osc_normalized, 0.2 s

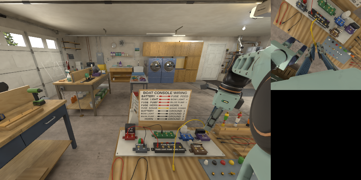R 382 -202 372, 9 11 -99, 77 -64 0, 10. Base. Camera 13 136 683, 94 1 -34, 1 -100 0

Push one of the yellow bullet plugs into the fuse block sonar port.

[0.020, -0.043, 0.169, 0.116, -0.111, -0.146, 1.00, 0.000, 0.000, 0.000]
